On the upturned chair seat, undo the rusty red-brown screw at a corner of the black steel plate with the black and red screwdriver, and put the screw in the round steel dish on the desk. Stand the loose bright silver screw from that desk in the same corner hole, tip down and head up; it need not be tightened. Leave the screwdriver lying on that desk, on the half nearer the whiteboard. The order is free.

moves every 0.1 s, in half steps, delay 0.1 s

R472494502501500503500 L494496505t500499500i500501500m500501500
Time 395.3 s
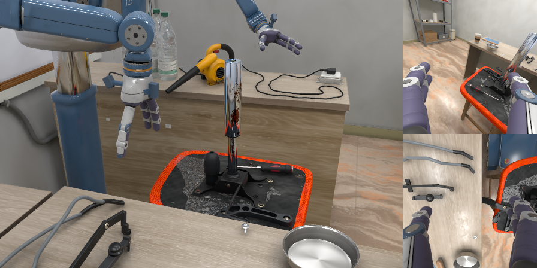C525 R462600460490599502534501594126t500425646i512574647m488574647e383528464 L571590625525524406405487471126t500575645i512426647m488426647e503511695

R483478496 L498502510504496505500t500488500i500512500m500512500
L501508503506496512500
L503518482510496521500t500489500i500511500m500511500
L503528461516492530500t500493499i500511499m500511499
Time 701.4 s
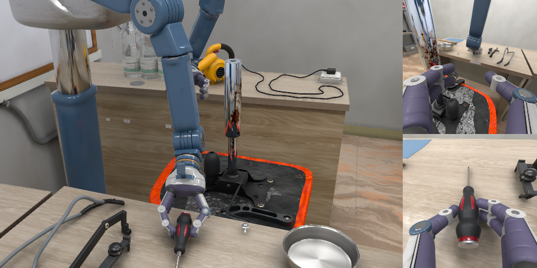C525 R487645434493553415400501508027t500474646i512518645m488518647e469535500 L490608559507517402400500493050t500534645i512467647m488467647e506523601

R492506502
R493504500t500510497i500496500
R493494500t500511497m500492497 L497498501
Rt500512497i500495500
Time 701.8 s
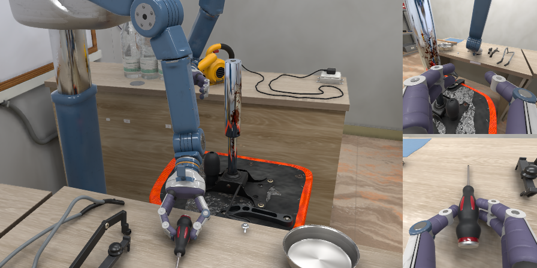C525 R487646434493553415400501508027t500474646i512518645m488518646e468536500 L490608560507517402400500493050t500534645i512467647m488467647e506523601

Rm500491497 L498498499
hold
R493496503
hold
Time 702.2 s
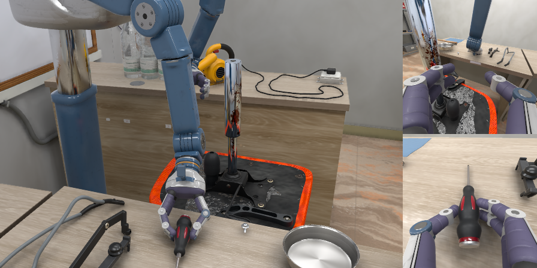C525 R487646434493553415400501508027t500475646i512518646m488519647e468536500 L491608560507517402400500493050t500534645i512467647m488467647e506523601

Rt500508497i500495499m500492497
Rt500503499i500498500m500497499
Rt500499500i500501500m500501500
Rt500497500i500504500m500504500
Rt500496500i500506500m500506500
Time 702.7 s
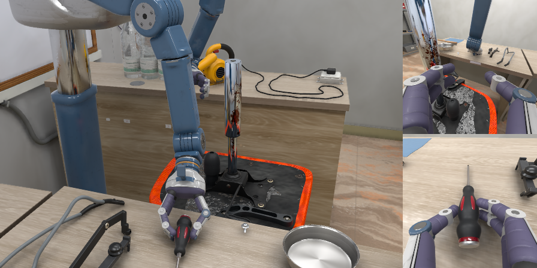C525 R487646434493553415400501508029t500473646i512519646m488520647e468536500 L491608560507517402400500493050t500534645i512467647m488467647e506523601

Rt500494500i500510501m500511500
Rt500496500m500512500
Rt500500499i500505501m500511500
Rt500502500m500508500
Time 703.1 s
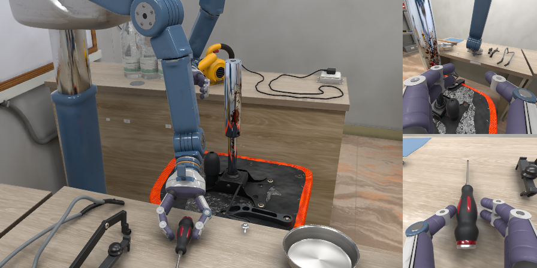C525 R487646434493553416400501508044t500467646i512528647m488529646e468536500 L491608560507517402400500493050t500534645i512467647m488467647e506523601

Rt500502500
Rm500503500
Rm500501500
Rt500501500
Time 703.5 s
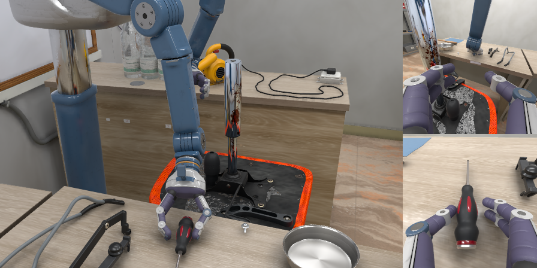C525 R487646434493553416400501508045t500469646i512529647m488533646e468536500 L491608560507517402400500493050t500534645i512467647m488467647e506523601

R493494500m500499501 L497496501
R493488500 L499486502
R494480501m500497501 L505470503498504499500
R494468501m500497500 L511448505498508499500
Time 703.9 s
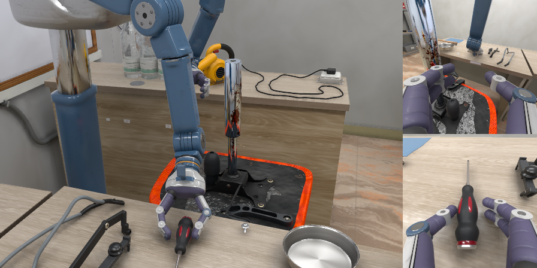C525 R487645434493553416400501508044t500470646i512529647m488533647e469534499 L491606560507517402400500493050t500534645i512467647m488467647e507520601

R496456502 L516428509497510501500
R495438507 L519418511496510499500
R497426515t500501500i500499500m500498500 L518420510496510499500
R503428531505500496500 L512440508497508501500
